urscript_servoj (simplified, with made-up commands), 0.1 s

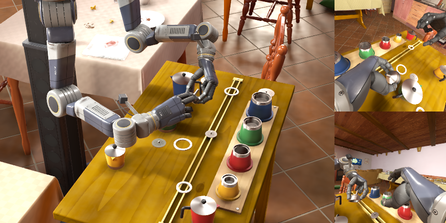R joints 61 12 -36 83 99 -79 -56, 478 -173 208, 21 85 -49, 68 23 70, 59, tips 15 10 124, 24 84 125, 6 84 125, -10 40 66, -21 39 59. L joints 2 18 -8 87 45 -84 3, 449 7 124, -42 -55 -72, -89 42 19, 35, tips 14 -22 124, 24 -72 126, 6 -72 125, -10 -43 56, -22 -42 51. Torso joints 645. Base. Camera 908 -1452 1159, -29 76 -59, 93 36 0
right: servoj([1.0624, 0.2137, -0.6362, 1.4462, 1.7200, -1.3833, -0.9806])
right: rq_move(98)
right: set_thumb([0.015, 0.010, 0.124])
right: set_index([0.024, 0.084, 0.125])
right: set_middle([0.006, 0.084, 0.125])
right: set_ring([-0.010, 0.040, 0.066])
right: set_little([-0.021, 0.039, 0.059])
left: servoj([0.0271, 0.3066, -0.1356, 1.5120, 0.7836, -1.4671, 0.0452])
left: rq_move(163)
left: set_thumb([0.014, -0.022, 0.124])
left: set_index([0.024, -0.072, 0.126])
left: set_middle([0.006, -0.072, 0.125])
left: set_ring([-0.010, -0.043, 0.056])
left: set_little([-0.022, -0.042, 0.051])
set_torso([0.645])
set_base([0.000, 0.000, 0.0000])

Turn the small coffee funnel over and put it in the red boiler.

right: servoj([1.0624, 0.0919, -0.6133, 1.4391, 1.8794, -1.4983, -1.0634])
right: rq_move(97)
right: set_thumb([0.015, 0.009, 0.124])
right: set_ring([-0.010, 0.040, 0.065])
left: servoj([0.0172, 0.3002, -0.0923, 1.5215, 0.8799, -1.4954, 0.2233])
left: rq_move(203)
left: set_thumb([0.016, -0.035, 0.121])
left: set_index([0.023, -0.065, 0.124])
left: set_middle([0.006, -0.066, 0.123])
left: set_little([-0.021, -0.041, 0.051])
set_base([0.000, 0.000, 0.0002])
